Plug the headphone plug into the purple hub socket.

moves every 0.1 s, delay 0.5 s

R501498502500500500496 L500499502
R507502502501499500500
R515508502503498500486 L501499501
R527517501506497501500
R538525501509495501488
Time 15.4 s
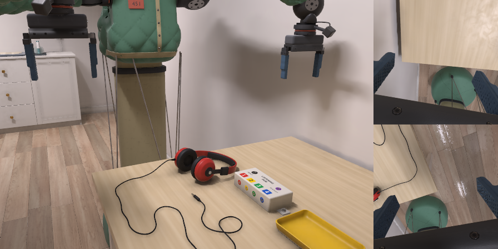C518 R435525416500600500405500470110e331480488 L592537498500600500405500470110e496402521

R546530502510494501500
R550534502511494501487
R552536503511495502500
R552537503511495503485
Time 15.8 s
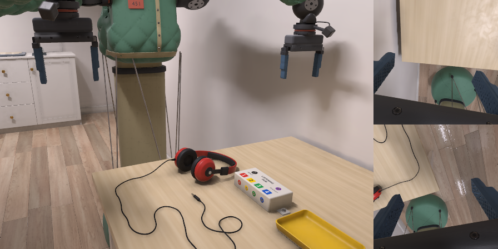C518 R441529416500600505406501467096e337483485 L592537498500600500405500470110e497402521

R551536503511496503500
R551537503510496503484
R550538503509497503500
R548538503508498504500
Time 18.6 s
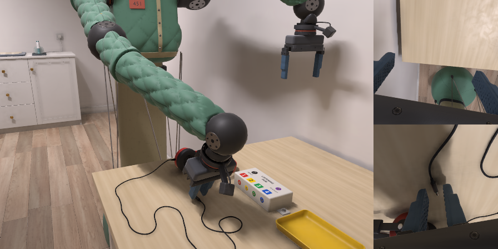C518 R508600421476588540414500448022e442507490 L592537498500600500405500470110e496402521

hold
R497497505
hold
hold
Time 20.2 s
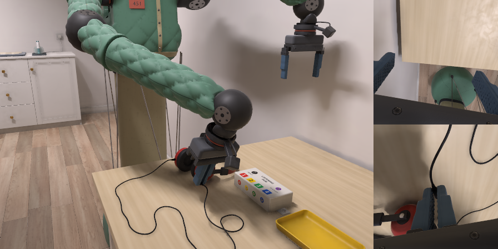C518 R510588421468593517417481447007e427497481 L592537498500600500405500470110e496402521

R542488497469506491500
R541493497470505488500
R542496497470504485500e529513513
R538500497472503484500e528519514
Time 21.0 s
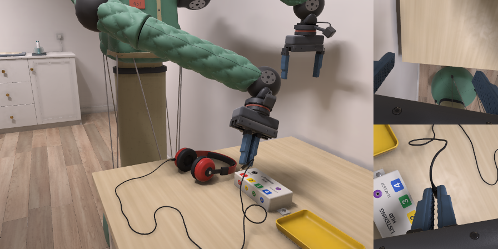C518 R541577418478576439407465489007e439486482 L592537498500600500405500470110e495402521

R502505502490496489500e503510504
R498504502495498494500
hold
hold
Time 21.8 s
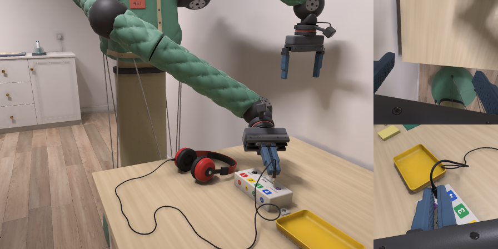C518 R555582418504547412400499495007e445491485 L592537498500600500405500470110e496402521

R497496501
hold
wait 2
R504500501499500499500
R509502501e520507510
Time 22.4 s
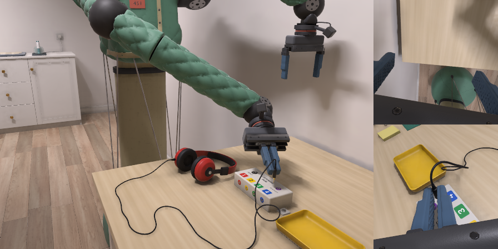C518 R554582418504547412400499495007e444490485 L592537498500600500405500470110e496402521

R508505502499500499500e523505510
R504506501e518506509
R501506501
R499505501
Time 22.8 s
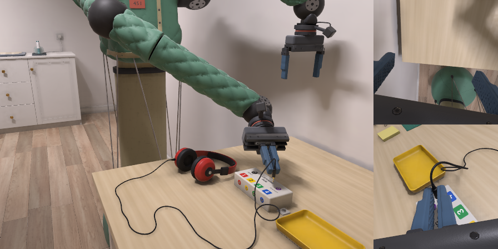C518 R555582418504546412400499495007e445491485 L592537498500600500405500470110e496402521

R498505501
R499503500
R499500500
hold
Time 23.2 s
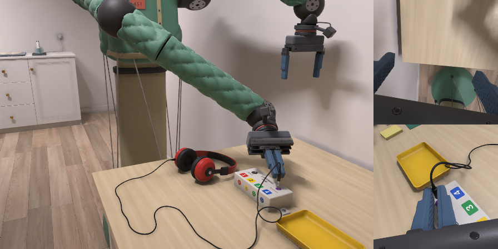C518 R558585418504546411400500495007e450490488 L593537498500600500405500470110e495402521

hold
R499499501
R499501501
R499503501
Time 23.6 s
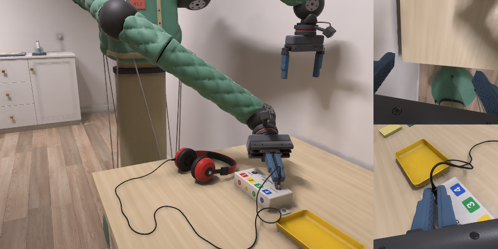C518 R558587418504546411400500495007e451491488 L592537498500600500405500470110e495402521

R499504501
R499505501
R499505501
R499505501
R499507501
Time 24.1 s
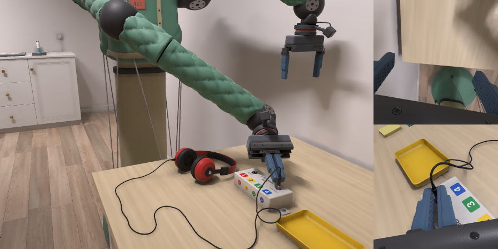C518 R558587418504545411400500495007e451492489 L592537498500600500405500470110e495402521

R499508501
R499508501
hold
R499506501
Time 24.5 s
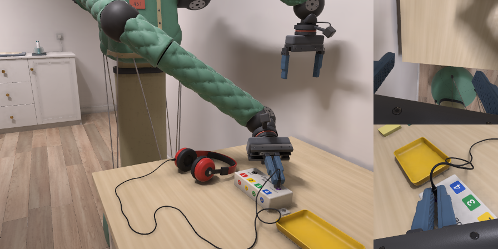C518 R558589418504545411400500495007e452493489 L592537498500600500405500470110e495402521

hold
hold
R499503501
R499501501
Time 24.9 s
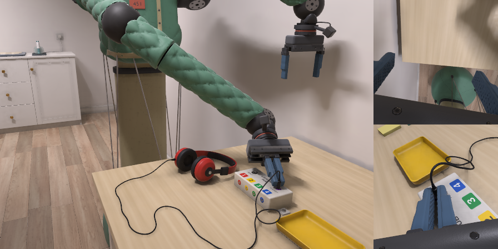C518 R558590418504544410400500495007e452494490 L592537498500600500405500470110e496402521

R499500501
R499498501
R499498502501500500500
hold
hold
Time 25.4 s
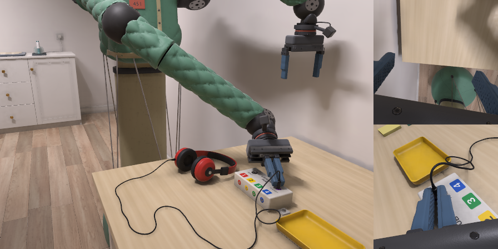C518 R558590418504544410400500495007e452494490 L592537498500600500405500470110e496402521

R499498502500500500515
hold
hold
hold
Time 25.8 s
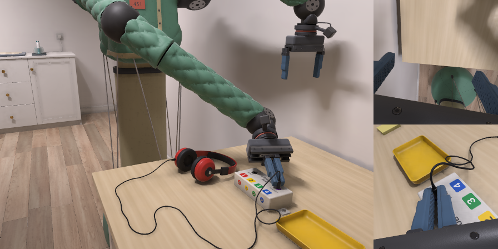C518 R558590418504545411400500495007e452494489 L593537498500600500405500470110e495402521

R498498500
hold
R498496505
R498490514
R498481523
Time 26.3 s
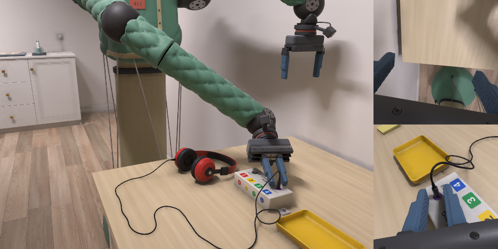C518 R558590418504545411400500495022e452494489 L592537498500600500405500470110e495402521

R498473529
R498469528
R498472523
R498481513
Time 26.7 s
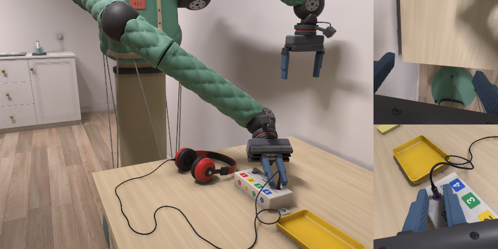C518 R558589419504545411400500495022e451492488 L592537498500600500405500470110e495402521

R499491506
hold
hold
hold
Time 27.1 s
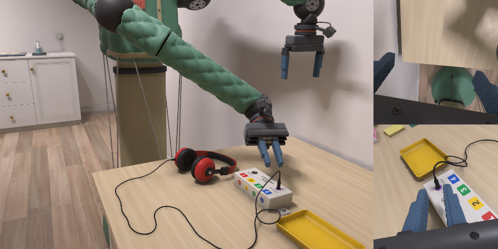C518 R557578430505545411400500495022e448483485 L592537498500600500405500470110e495402521

hold
hold
hold
hold
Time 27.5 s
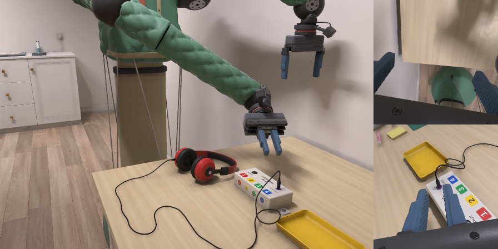C518 R557576432504546411400500495022e448482485 L592537498500600500405500470110e495402521

hold
hold
hold
hold
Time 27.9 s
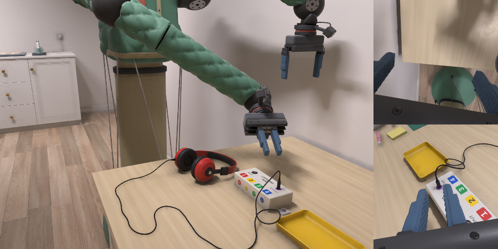C518 R557575433504545411400500495022e448482485 L592537498500600500405500470110e495402521

hold
hold
hold
hold
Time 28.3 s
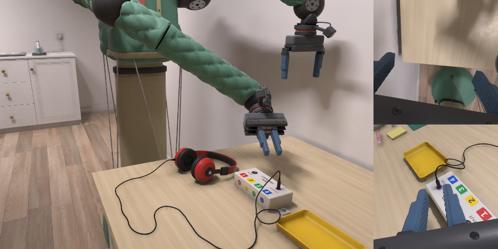C518 R557576432504545411400500495022e448482485 L592537498500600500405500470110e495402521

done
